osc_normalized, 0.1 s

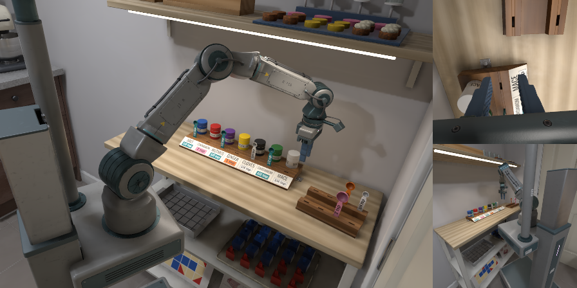R 655 -103 979, 0 -1 -100, -93 -36 0, 34. Base. Camera -134 -684 1544, 50 71 -50, 84 -55 6

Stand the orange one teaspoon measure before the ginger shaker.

[0.038, -0.142, 0.003, 0.000, 0.004, -0.011, 0.39, 0.000, 0.000, 0.000]
